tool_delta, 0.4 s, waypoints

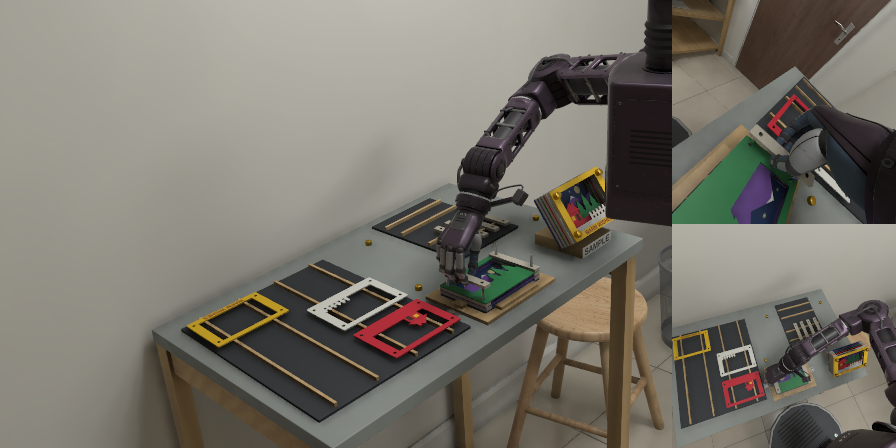R 153 768 1377, 4 100 -3, -69 0 -73, 12, tips 12 27 105, 18 52 105, 3 51 105, -10 50 103, -23 48 92. Base. Camera 834, -5 42 91, 99 11 0

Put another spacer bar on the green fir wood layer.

R498499523500500501488t500512496i499494498m500499500r501497499l500500500 B500500500
